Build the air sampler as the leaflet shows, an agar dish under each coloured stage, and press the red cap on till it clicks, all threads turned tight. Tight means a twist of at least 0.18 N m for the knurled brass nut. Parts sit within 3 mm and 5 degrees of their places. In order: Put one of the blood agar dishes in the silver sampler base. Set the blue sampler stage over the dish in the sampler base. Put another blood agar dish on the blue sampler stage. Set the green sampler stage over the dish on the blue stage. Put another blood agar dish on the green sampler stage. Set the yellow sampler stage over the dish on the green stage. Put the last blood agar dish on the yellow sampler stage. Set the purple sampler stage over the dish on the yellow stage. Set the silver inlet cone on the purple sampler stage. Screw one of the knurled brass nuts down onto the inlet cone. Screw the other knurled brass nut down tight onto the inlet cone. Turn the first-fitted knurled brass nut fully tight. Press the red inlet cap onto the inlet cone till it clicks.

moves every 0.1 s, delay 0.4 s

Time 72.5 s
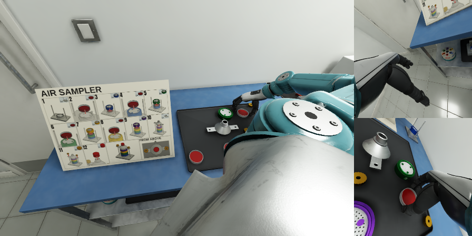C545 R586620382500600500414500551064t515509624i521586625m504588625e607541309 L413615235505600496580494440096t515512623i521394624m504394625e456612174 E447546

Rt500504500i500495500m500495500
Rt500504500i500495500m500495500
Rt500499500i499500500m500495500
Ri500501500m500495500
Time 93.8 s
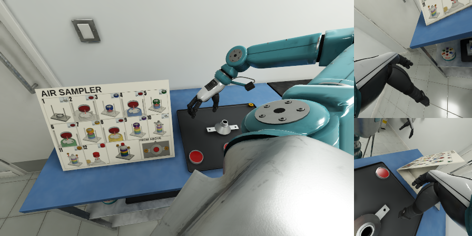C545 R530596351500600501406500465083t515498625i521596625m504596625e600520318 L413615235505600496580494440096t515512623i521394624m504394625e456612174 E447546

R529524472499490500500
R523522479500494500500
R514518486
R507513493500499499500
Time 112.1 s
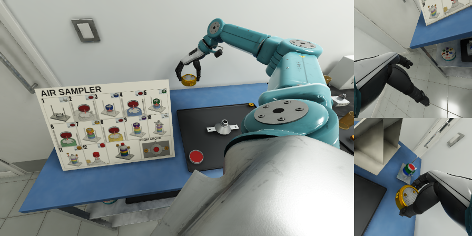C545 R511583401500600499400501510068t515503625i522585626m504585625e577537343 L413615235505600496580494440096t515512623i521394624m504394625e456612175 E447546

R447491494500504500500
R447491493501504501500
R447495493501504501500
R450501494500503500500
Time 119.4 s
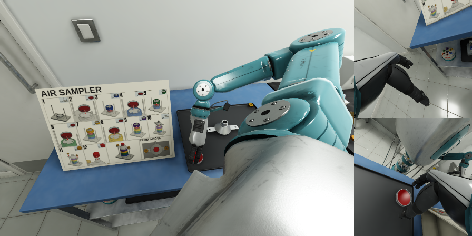C545 R520614319500600500473500404082t515498625i521595626m504596625e585531337 L413615235505600496580494440096t515512623i521394624m504394625e456612174 E447546

hold
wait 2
Rt500504500i500496500m500495500
hold
Rt500504500i500496500m500495500
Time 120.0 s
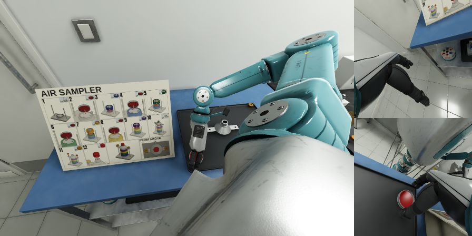C545 R520616317500600500473500404082t515498625i521595626m504596625e584533338 L413615235505600496580494440096t515512623i521394624m504394625e456612174 E447546

Rt500504500i500496500m500496500
Rt500508500i500495500
Rt500501500i501499500m500499500
Rt500507500i500496500m500497500
Rt500498500i500501500m501500500
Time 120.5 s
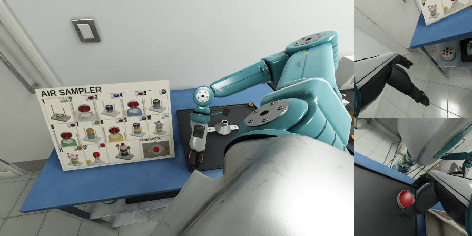C545 R520616317500600500473500404073t515503625i521591626m504590625e584533338 L413615235505600496580494440096t515512623i521394624m504394625e456612174 E447546

R500503500m500501500
R500507500m500501500
R500509499
R500508499
R500505500
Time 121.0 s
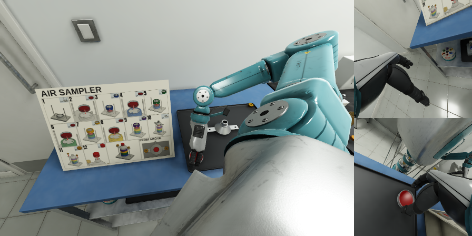C545 R520616317500600500473500404065t515508625i521587626m504587625e584533338 L413615235505600496580494440096t515512623i521394624m504394625e456612174 E447546

hold
R500501500
hold
hold
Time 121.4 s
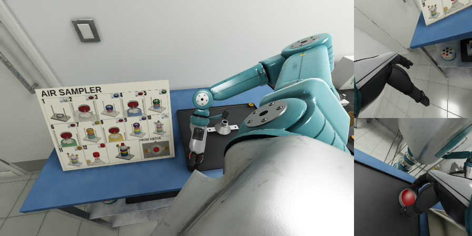C545 R520620317500600500473500404068t515505625i521588626m504588625e583535339 L413615235505600496580494440096t515512623i521394624m504394625e456612174 E447546

Rt500504500i500496500m500495500
hold
Rt500504500i500496500m500495500
Rt500504500i500496500m500495500
Rt500504500i500496500m500495500
Ri500495500m500495500
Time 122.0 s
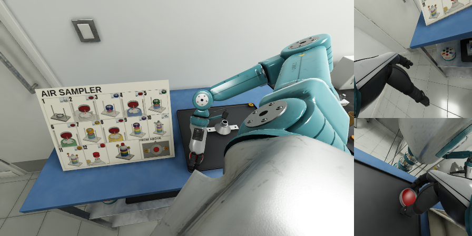C545 R520620317500600500473500404066t515506625i521587626m504587625e583535339 L413615235505600496580494440096t515512623i521394624m504394625e456612174 E447546

Rt500504500i500495500m500495500
Rt500499500i500495500m500498500
Ri500495500m500501500
Rt500504500i500498500m500499500
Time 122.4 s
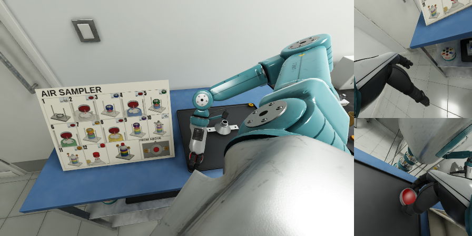C545 R520620317500600500473500404055t515511625i521582626m504580625e583535339 L413615235505600496580494440096t515512623i521394624m504394625e456612174 E447546

Rt500510499i500497499m500497499
Rt501513499i500495499m500496499
R500494501
R500485502t501511499i500493499m500495499
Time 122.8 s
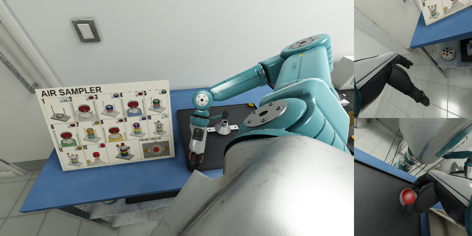C545 R520620317500600500473500404052t515510625i521577626m504578625e583535339 L413615235505600496580494440096t515512623i521394624m504394625e456612174 E447546

R499475509500502500500
R497467521500506500500
R497467531499511500500
R496472535499516500500
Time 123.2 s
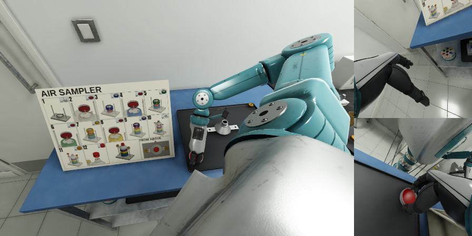C545 R520618318500600500473500404049t515513625i521577625m504577625e583534339 L413615235505600496580494440096t515512623i521394624m504394625e456612174 E447546

R496478536500518500500
R496481535500519500500
R496483535500520500500
R495484536501520500500
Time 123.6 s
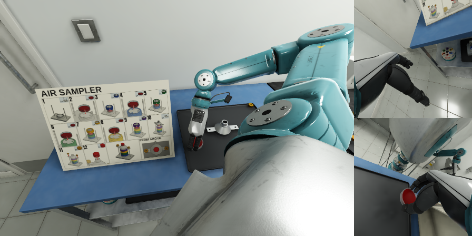C545 R519605327500600500462500408049t515513625i521577625m504577625e586529336 L413615235505600496580494440096t515512623i521394624m504394625e456612174 E447546

R493484536501519500500
R492484535500519500500
R490485534500519500500
R488485534501519500500
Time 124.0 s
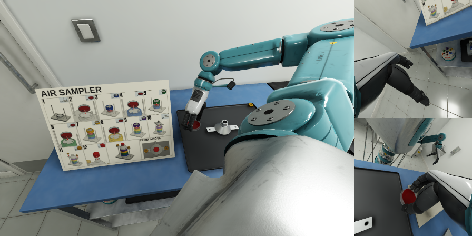C545 R517597343500600499437500422049t515513625i521577625m504577625e588526334 L413615235505600496580494440096t515512623i521394624m504394625e456612174 E447546

R486486534501519500500
R484487533500519500500
R481487532500519500500
R478488530501520500500
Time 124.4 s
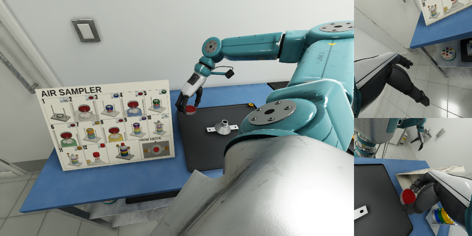C545 R513590358500600499418500443049t515513625i521577625m504577625e587527334 L413615235505600496580494440096t515512623i521394624m504394625e456612174 E447546

R475489528501520500500
R472490526501519500500
R469492524500519501500
R467494521500519501500
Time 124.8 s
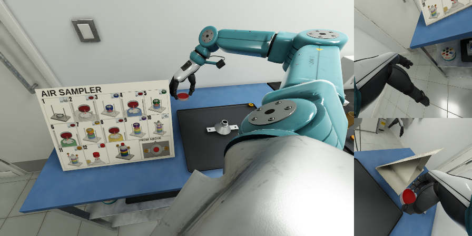C545 R505584372500600499405500469049t515513625i521577625m504577625e583531338 L413615235505600496580494440096t515512623i521394624m504394625e456612174 E447546

R466495518501519500500
R464496515501520500500
R462498513501520500500
R462499512501519500500e468509510
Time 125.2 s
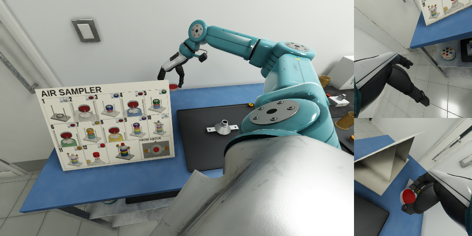C545 R493581383500600499400500497049t515513625i521577625m504577625e575539344 L413615235505600496580494440096t515512623i521394624m504394625e456612174 E447546

R461500512501519500500
R459501513500519500500
R461504513500515500500
R465506511501510500500
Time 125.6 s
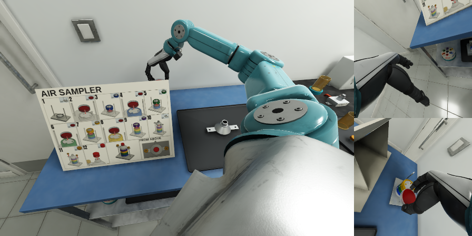C545 R477579389500600500403500526049t515513625i521577625m504577625e562547349 L413615235505600496580494440096t515512623i521394624m504394625e456612174 E447546

R475508508501505500500
R486509504
R495507502
hold
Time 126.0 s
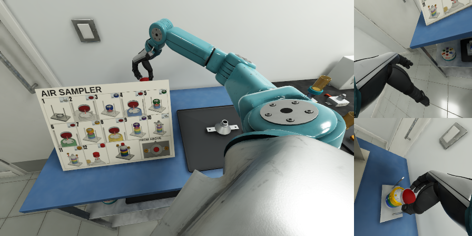C545 R461580394500600499413500549049t515513625i521577625m504577625e546550352 L413615235505600496580494440096t515512623i521394624m504394625e456612174 E447546

R500501500
hold
hold
hold
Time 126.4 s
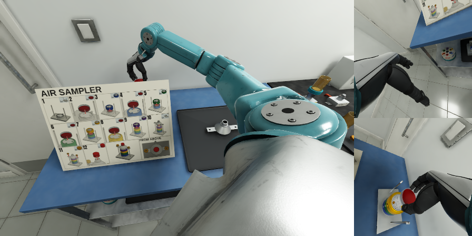C545 R455583396500600500414500551049t515513625i521577625m504577625e538552352 L413615235505600496580494440096t515512623i521394624m504394625e456612174 E447546

R500508499
R500516499
R500523500
R500526500
R499522499
R499515500
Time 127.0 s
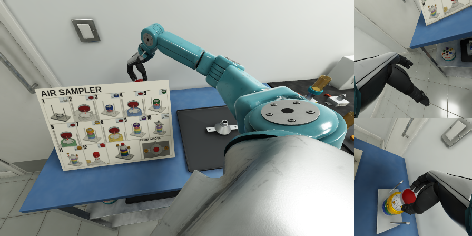C545 R455584396500600500414500551049t515513625i521577625m504577625e538552352 L413615235505600496580494440096t515512623i521394624m504394625e456612174 E447546

R500509500
R500505500
R500503500
hold
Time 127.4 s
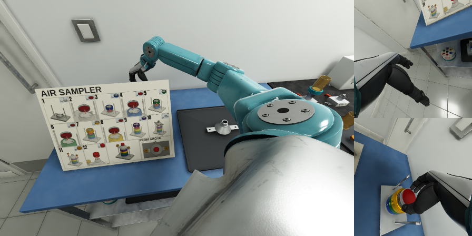C545 R455594396500600500414500551049t515513625i521577625m504577625e539556351 L413615235505600496580494440096t515512623i521394624m504394625e456612174 E447546

R501501500500500499500
hold
hold
R500501500t500509499i499495499m500497499
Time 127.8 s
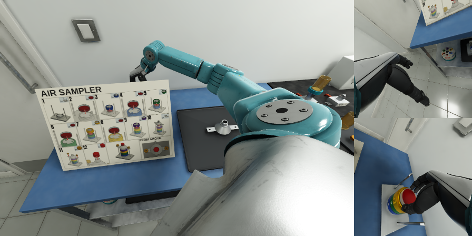C545 R455597396500600500414500551049t515513625i521577625m504577625e539557351 L413615235505600496580494440096t515512623i521394624m504394625e456612174 E447546

Rt500503500i500498500m500499500
Rt500499500i500501500m500501500
Rt500499500i500501500
Rt500498500i500502500m500502500
Rt500498500i500503500m500503500
Rt500495500i500507500m500508501
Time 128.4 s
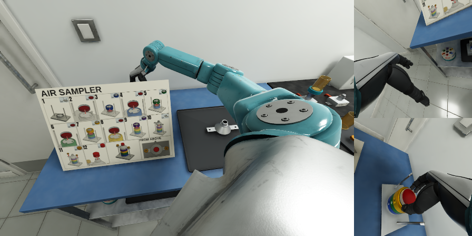C545 R455597396501600500414500551051t515512625i521578625m504577625e539557351 L413615235505600496580494440096t515512623i521394624m504394625e456612175 E447546

Rt500490500i500512500m500514501
Rt500486500i500515500m500516500
Rt500491500i500511500
Ri500506500
Rm500502500
